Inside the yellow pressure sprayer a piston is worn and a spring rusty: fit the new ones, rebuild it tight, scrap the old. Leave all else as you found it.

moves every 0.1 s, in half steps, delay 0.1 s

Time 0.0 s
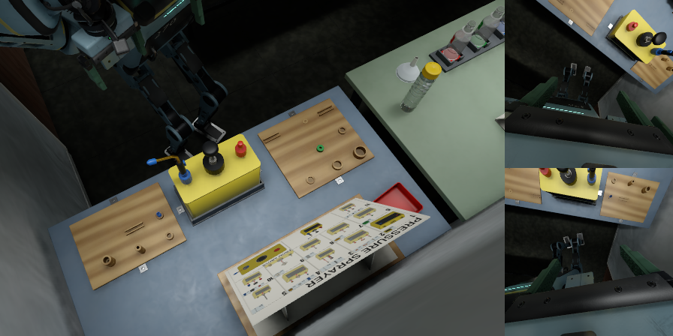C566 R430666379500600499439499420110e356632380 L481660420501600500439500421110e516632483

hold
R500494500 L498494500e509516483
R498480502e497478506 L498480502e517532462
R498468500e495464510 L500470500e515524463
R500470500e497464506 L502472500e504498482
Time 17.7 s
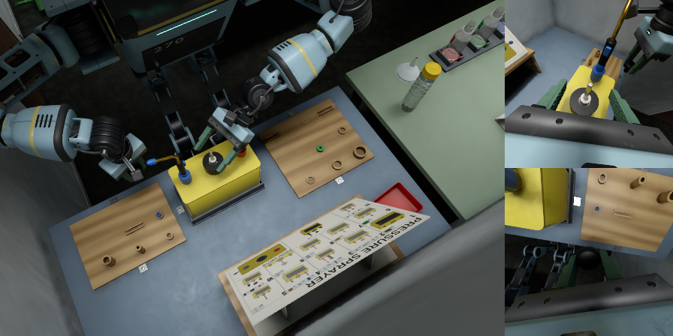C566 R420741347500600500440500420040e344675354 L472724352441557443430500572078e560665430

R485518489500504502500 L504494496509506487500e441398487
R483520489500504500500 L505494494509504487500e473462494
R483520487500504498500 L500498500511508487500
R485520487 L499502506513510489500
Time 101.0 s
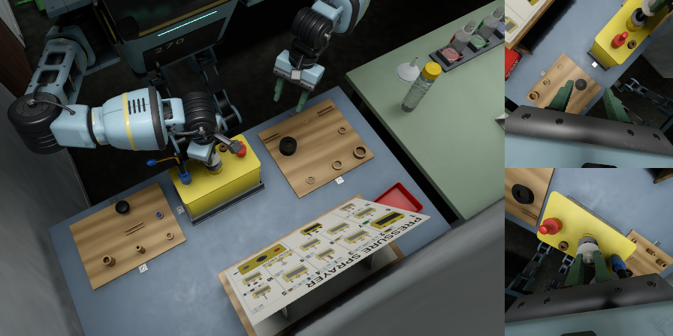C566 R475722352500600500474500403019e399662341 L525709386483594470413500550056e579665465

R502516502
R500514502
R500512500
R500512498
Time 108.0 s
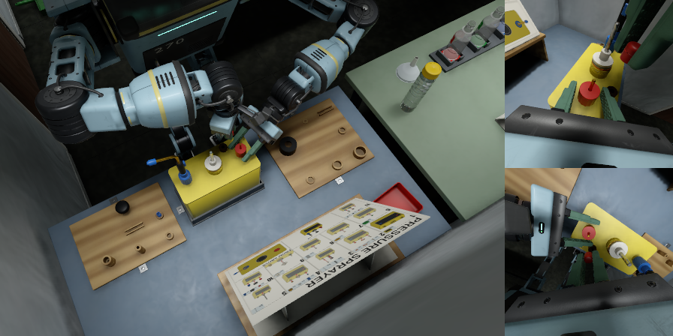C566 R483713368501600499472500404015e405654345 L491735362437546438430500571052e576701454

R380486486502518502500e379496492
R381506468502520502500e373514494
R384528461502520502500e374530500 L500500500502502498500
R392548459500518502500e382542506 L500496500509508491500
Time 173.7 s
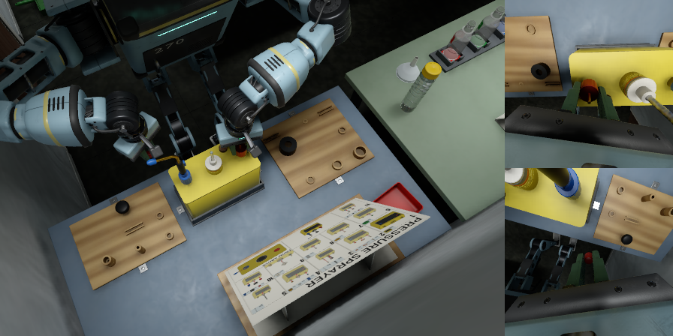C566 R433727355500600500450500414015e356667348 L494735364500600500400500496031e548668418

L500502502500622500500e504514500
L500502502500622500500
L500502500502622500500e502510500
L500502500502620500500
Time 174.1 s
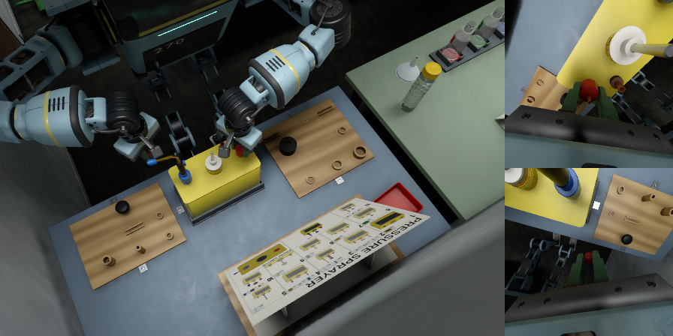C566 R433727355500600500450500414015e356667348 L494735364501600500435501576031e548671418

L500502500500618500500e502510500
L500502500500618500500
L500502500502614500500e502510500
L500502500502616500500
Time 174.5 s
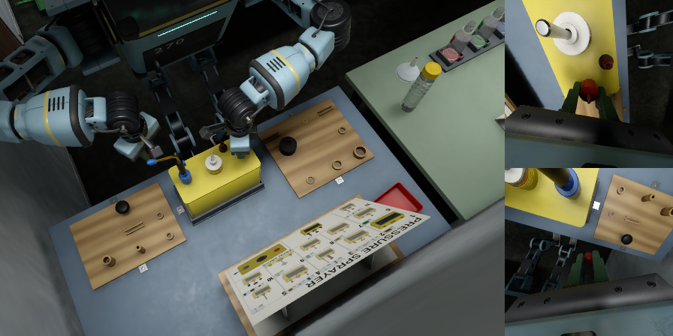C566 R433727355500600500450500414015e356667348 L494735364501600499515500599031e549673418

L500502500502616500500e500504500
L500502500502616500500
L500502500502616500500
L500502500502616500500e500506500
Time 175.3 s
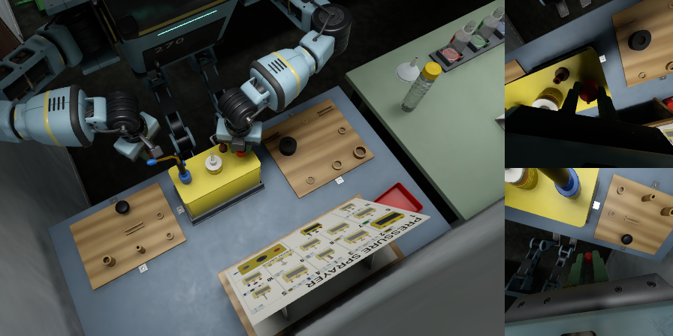C566 R433727355500600500450500414015e356667348 L494735364500600500596500471031e549676418

L500500500500576500500
L500500500500532500500
hold
hold
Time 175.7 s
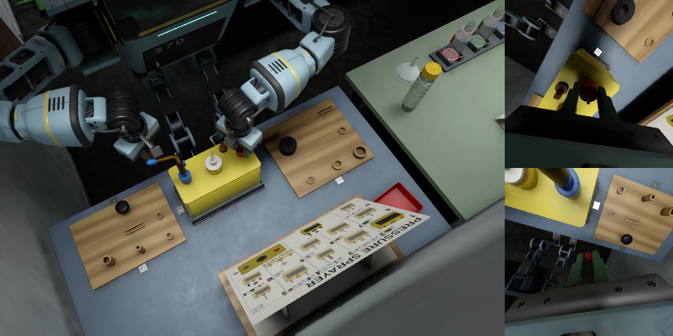C566 R433727355500600500450500414015e356667348 L494735364500600500580499441031e549677418

L500500500500452500510e500496500
L500500500500406500500
L500500500500386500500e498488500
L500500500500384500500
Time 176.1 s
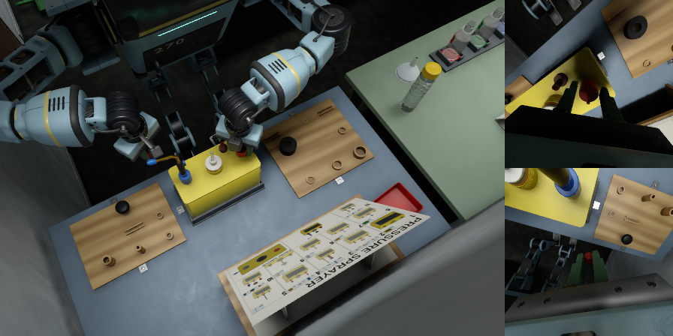C566 R433727355500600500450500414015e356667348 L494735364500600500600500491041e549676418

L498500500500384500500
L498502502500384500500e500494500
L500500500500386500500
L500498500500386500500
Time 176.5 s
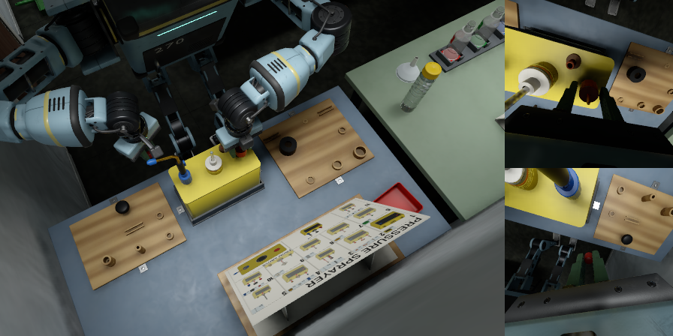C566 R433727355500600500450500414015e356667348 L494735364500600500572500570041e549675418

L500498500500386500500e498488500
L502500500500384498500
L500500500500384500500
L500500500500384500500e498490500
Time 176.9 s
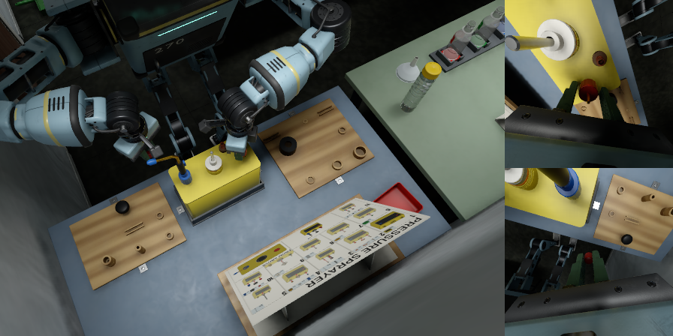C566 R433727355500600500450500414015e356667348 L494735364501600499495501600041e549673418

L500500500500384500500
L500500500500382500500e498488500
L500502500500380500500
L500500500500378500500e496484500
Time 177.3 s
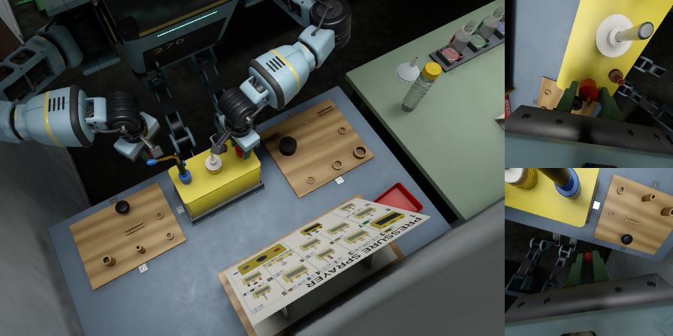C566 R433727355500600500450500414015e356667348 L494735364501600500420501560041e548671418

L500498500500380500500
L500500498500380500500
L500502500500380500500e496486498
L500498500500378500500
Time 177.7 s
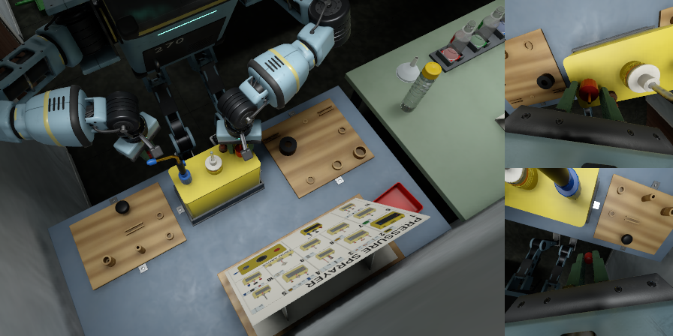C566 R433727355500600500450500414015e356667348 L494735364501600500403501475041e547668418

L500498500500378500500
L500500500500380500500e494484500
L500500500500402500479
L500500500500448500500
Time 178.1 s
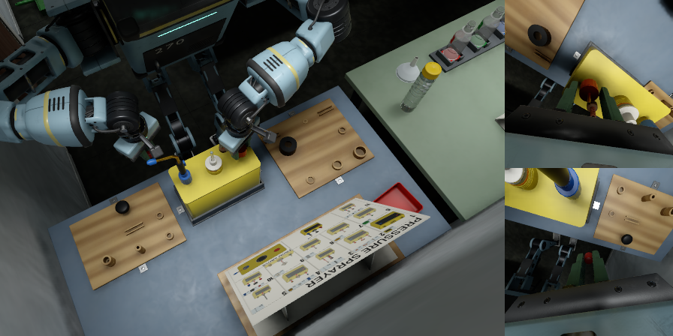C566 R433727355500600500450500414015e356667348 L494735364501600500453501412034e546665418

hold
hold
L500500500500522500500
L500500500500570500500e502504500
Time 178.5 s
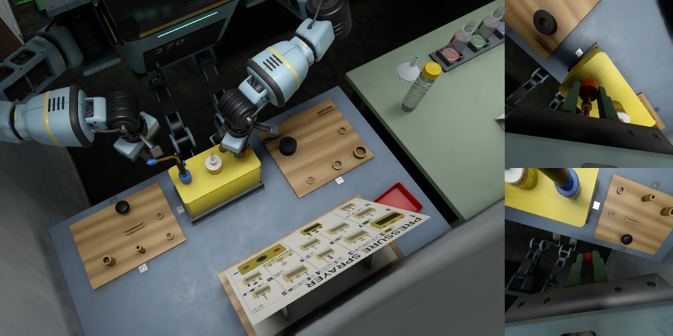C566 R433727355500600500450500414015e356667348 L494735364501600500454501411031e547665418

L500500500500606500500
L500500500500620500500
L500500500500622502500e506518500
L500500500500622502500
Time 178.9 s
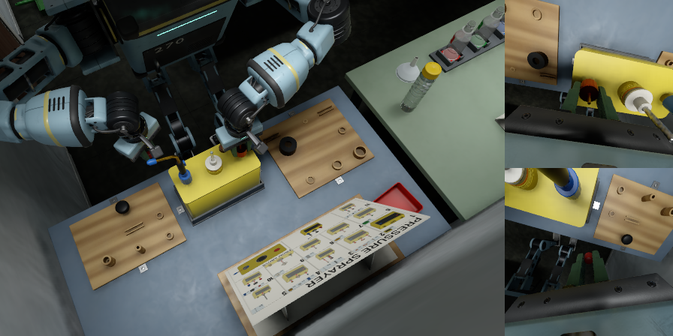C566 R433727355500600500450500414015e356667348 L494735364501600500403501475031e547668418

L500500500500620502500e504514500
L500500500500622502500
L498500500500622502500e502508500
L498500502502620502500
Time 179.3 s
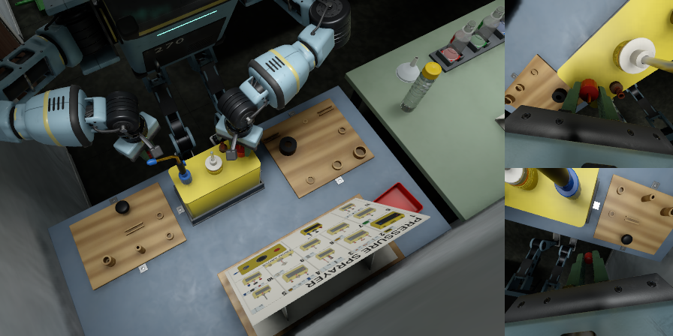C566 R433727355500600500450500414015e356667348 L494735364501600499420501560031e548670418

L498500500502618500500
L500500500502618500500e502510500
L500500500502616502500
L500500500502616502500
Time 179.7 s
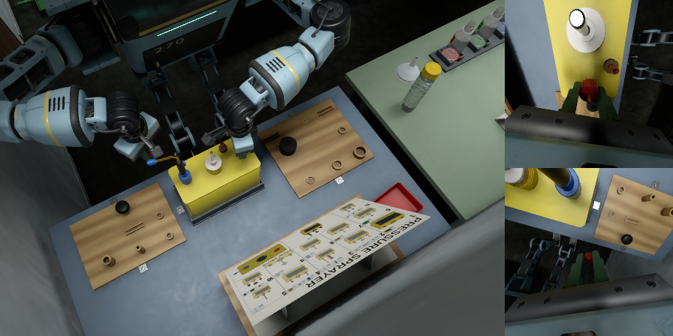C566 R433727355500600500450500414015e356667348 L494735364501600499494501600031e549673418

L500500502502616500500e502510500
L500500502502616500500
L500500500502616500500e500504500
L500500500502614500500
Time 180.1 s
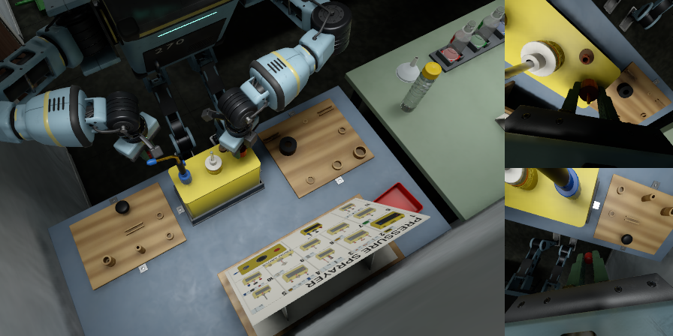C566 R433727355500600500450500414015e356667348 L494735364500600499571500570031e549675418

L500500500502616500500e498504498
L500500502502616500500
L500500502500614500500e500502500
L500500502500594500500
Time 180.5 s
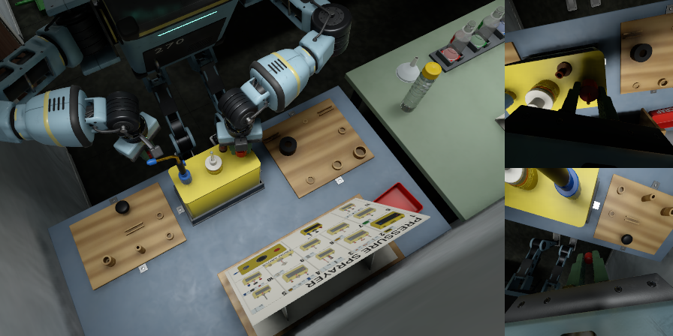C566 R433727355500600500450500414015e356667348 L494735364500600500600500494031e549676418

L500500500500572500500
L500500500500544500500
hold
hold
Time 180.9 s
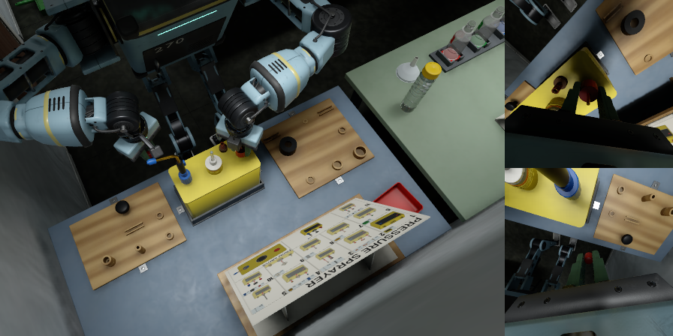C566 R433727355500600500450500414015e356667348 L494735364500600500592499461031e549677418

L498500500500526500500
L498500500500548500500
L498500500500538500500
hold
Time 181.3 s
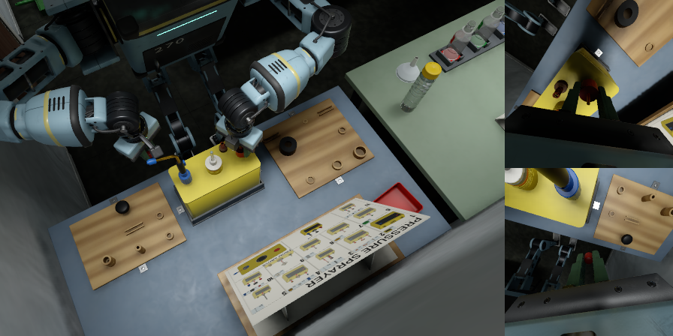C566 R433727355500600500450500414015e356667348 L494735364501600500582499443030e549678418

hold
L498500500500506500522
hold
hold
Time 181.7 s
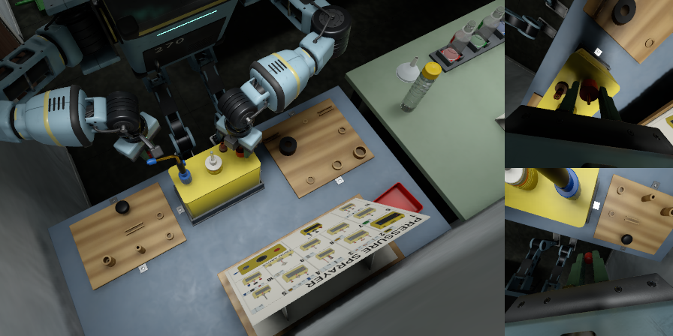C566 R433727355500600500450500414015e356667348 L493735364501600500581499441050e549678418

hold
L502496500
L502472500
L502446500500498500500e498464502
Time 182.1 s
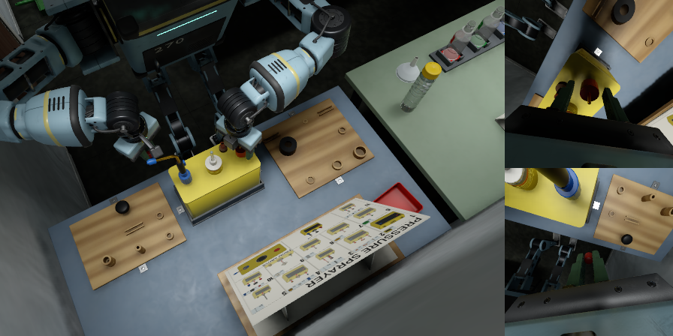C566 R433727355500600500450500414015e356667348 L494733364501600500580499440052e549677418

L502434502500492500500
L504440506500480500526
L515462509500450500500
L523488516500418500500e520482518
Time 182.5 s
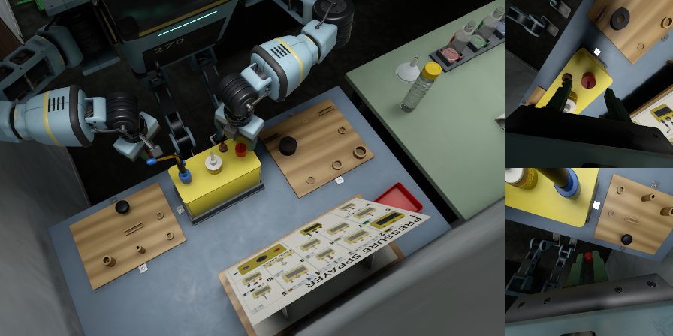C566 R433727355500600500450500414015e356667348 L495721365501600499590499456075e550669420

L530500522500398500500e526486524
L534500521500388500500e528488526
L534502521500386500500e526492524
R502498502 L532502523502386500500e524488528
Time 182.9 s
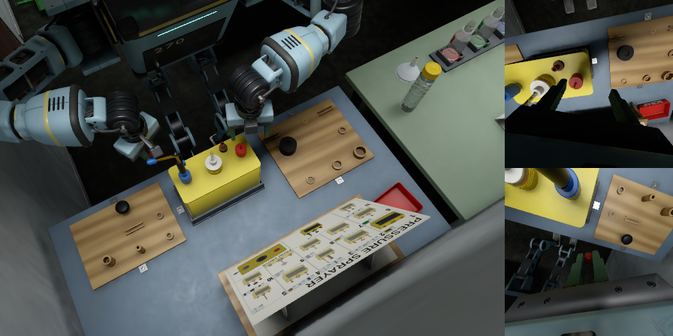C566 R433727355500600500450500414015e356667348 L502721370501600499594500534078e556667425

R517486507500498500500 L530500522500388500500e524486528
R537470515500496500500 L532502521500386500500e522484528
R564452523500492500500 L534502523500386500500
R583438531500490500500 L534502523500386500500
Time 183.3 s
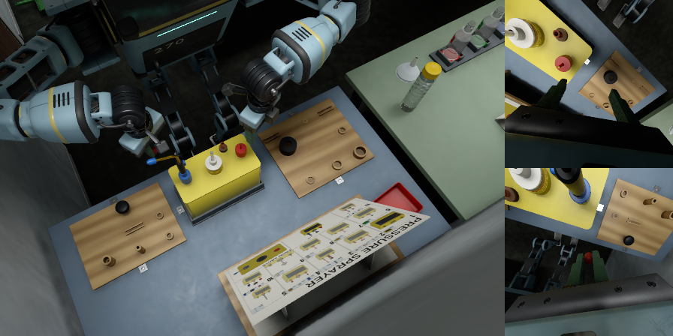C566 R441721358500600500452500412015e364662346 L509722375501600500537500593078e561664432

R597440536500492500500 L532502521500388500500e518488527
R603452536500494500500 L532502521502388500500e519482531
R609472535500494500500e620464500 L532504521500386500500e519486531
R615490533e623476506 L532510523500386500500e521490532
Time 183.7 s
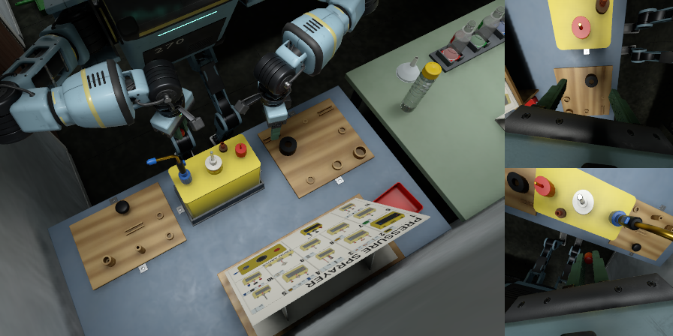C566 R463711366500600500457500410015e389653344 L516722379501600500456501590078e566661438

R618508520500494498500e619494508 L534526523500386500500e521498530
R617522502500488498500e611512511 L534544523500386500500e522508526
R607532481500482498500e595526510 L534572525502386500500e522522522
R592536468500480498500e579532510 L536592525502388500500e522534522
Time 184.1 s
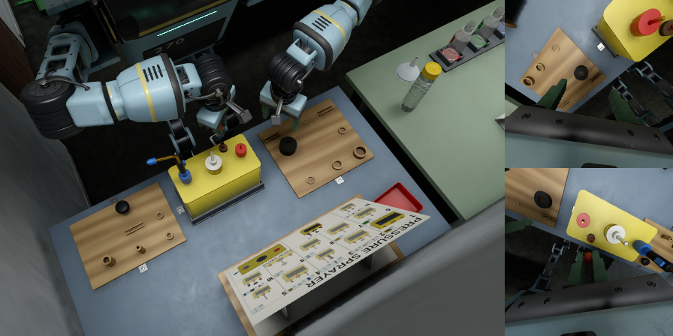C566 R487714367500600500465500406015e413654346 L523732385500600500404500527078e570663444

R566530468500482498500e553526508 L536608525500388500500e524544518
R538520477498488498500 L532616523500394500500e517552513
R517510487 L522620520500414500500e510556501
L513614513500434498500e503560492
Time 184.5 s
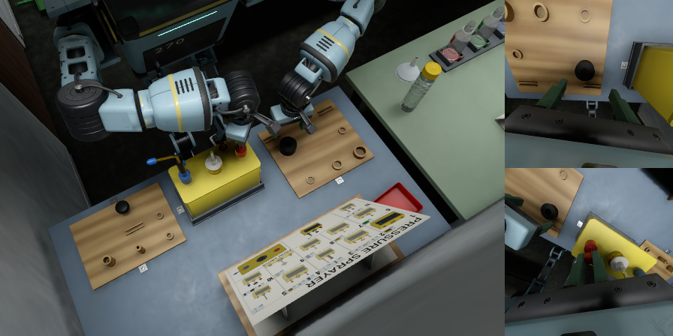C566 R497719363500600500474500404015e421658347 L530756390500600500412500453078e574674446

L504586506500458500500e499546490
L502554500500478500500
L500524500
L500508500500498500500
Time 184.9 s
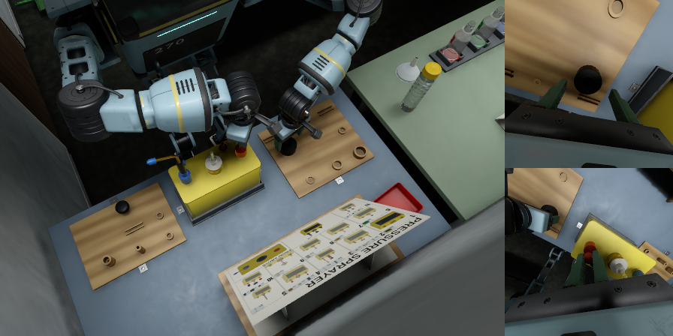C566 R497719363500600499474500404015e421658347 L530770390500600501423500436078e573681444

hold
hold
hold
R492506501502498500500 L500520502498500500500
R486512503 L502538502
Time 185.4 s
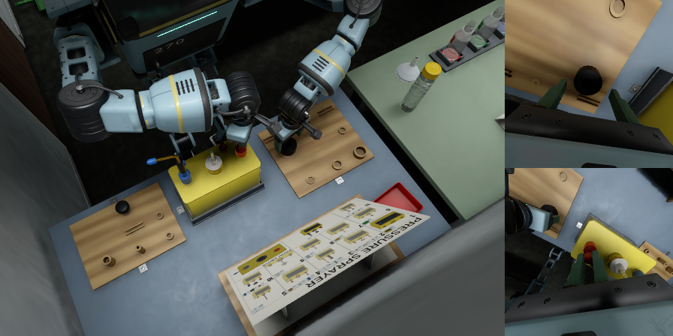C566 R497719363500600500474500403015e421659347 L530770390500600500423500436078e573682445

R484512503 L502542502
R488510503500500502500 L502534500500500500472
R492510501 L502520500
R498510500
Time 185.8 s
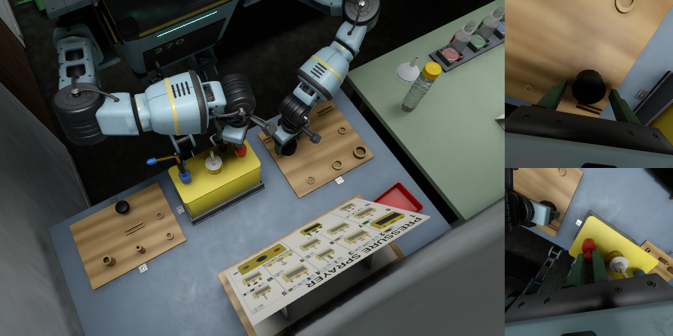C566 R494721363500600500474500403015e419660346 L531778390500600500424500435064e573686444

R500510500
R500510500
R500510500
R500510500 L500498500500500500490
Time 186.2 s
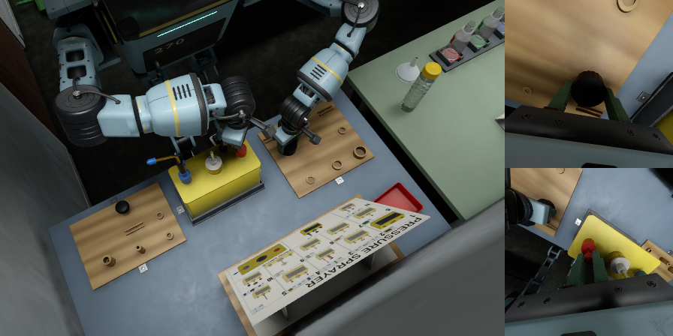C566 R494723363500600500475500403015e419661346 L531778390500600500424500436057e573686444

hold
L500500500
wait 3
R500506500
hold
hold
R500500502 L500472498e500478500
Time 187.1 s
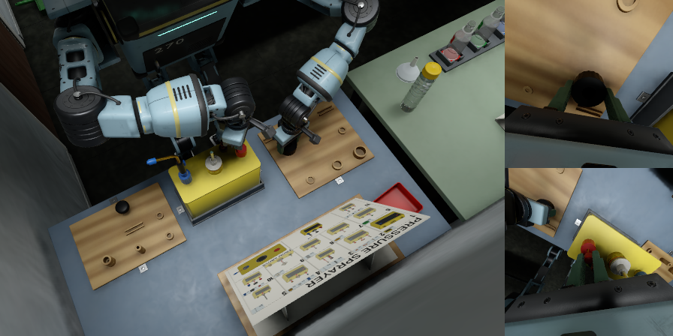C566 R494724363500600500474500403015e419661346 L531778390500600500424500436057e573686444

R500496502 L500438498
L500402498500492500500
R500498502 L498380500500484500500e508436523
R500500502 L498366498500474500500e504426524
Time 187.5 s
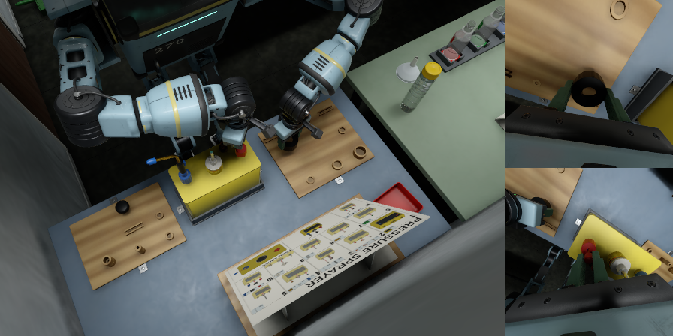C566 R494724363500600500475500403015e419661346 L531763390500600499426499433057e574675447

R500504500e500500500 L498366496502468500500e500432522
R500506500 L500366496502464500500e496436520
R500506500 L498368496500462500500e492436519
L498370496500464500500e490438519
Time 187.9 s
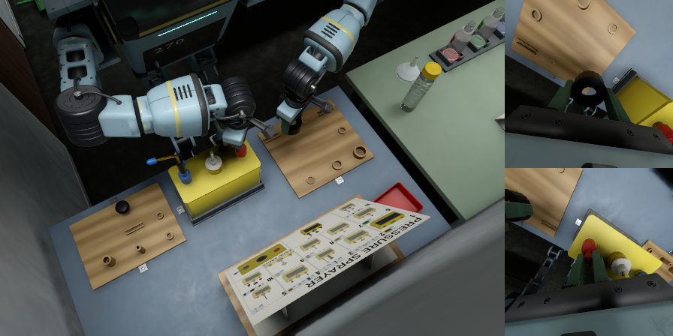C566 R494724364500600500474500403015e419661346 L531734390500600500444500417057e574661452

R500502500 L498378496500466502500e487446515
L498412498502476502500e489462509
L500444498500484500500e490472505
L500474498
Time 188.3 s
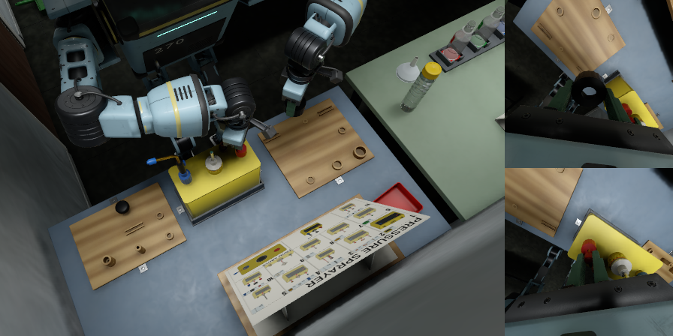C566 R494725364500600500474500403015e419661346 L530712389500600500464500407057e571652455

L500492498500498500500
hold
hold
hold
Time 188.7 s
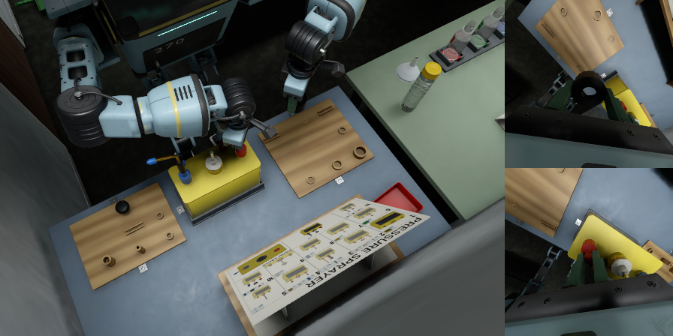C566 R494725364500600500474500403015e419661346 L530710389500600500466500406057e571651455

hold
R500508500
R498516500
R498520500
R498520500
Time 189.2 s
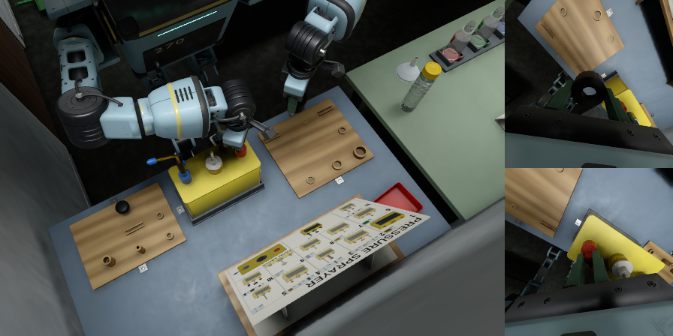C566 R494726364500600500474500403015e419662346 L530710389500600500466500406057e571651455

R498526500
R498530500
R498530502
hold
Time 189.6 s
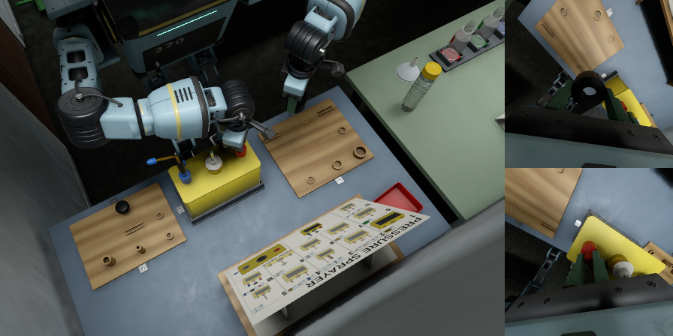C566 R494727363501600499474500403016e419663345 L530710389500600499466500406057e571651455

hold
hold
R498508500
R498498500
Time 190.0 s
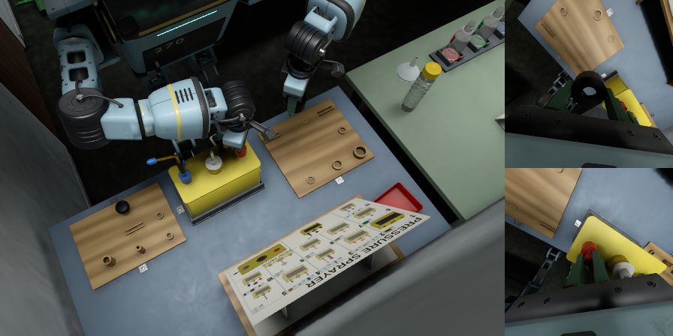C566 R494728363500600500474500403015e420663345 L530710389500600500466500406057e571651455

R498494500
hold
hold
hold
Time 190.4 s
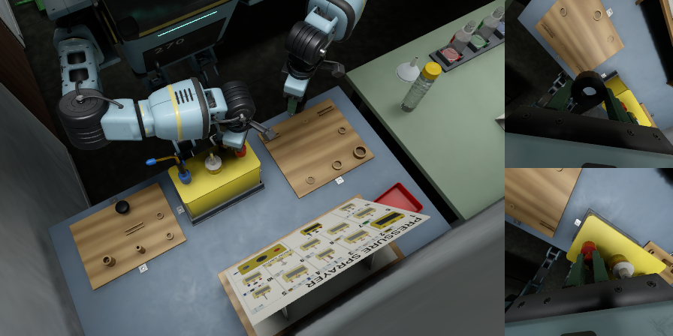C566 R494727363500600500475500403015e419663345 L530710389500600500466500406057e571651455

hold
R500500500
hold
hold
hold
R500500500500500500500
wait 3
R498498500500500500523
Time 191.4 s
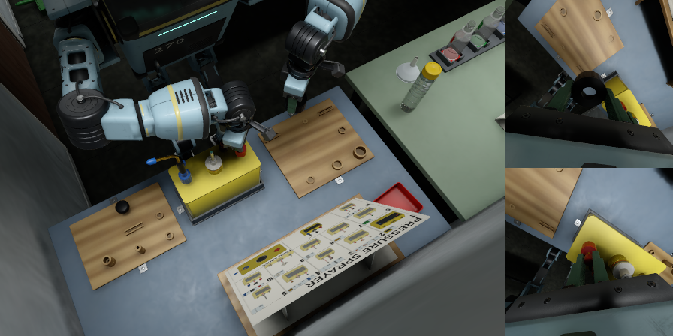C566 R494728363500600500475500403015e419663345 L530710389500600500466500406057e571651455

hold
R500500500
hold
hold
R500484500
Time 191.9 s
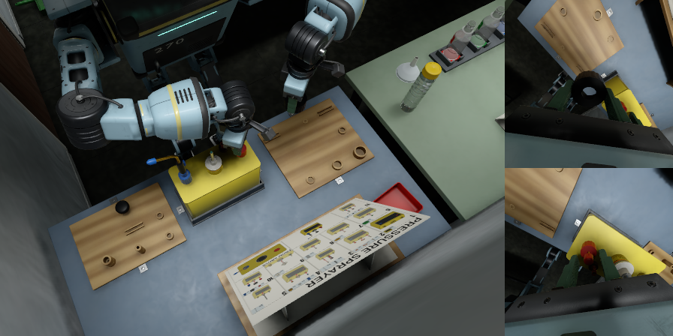C566 R494727363500600500475500403038e419663345 L530710389500600500466500406057e571651455

R500460500
R487442507
R467440519
R438444527502502500500e448460498 L485498491
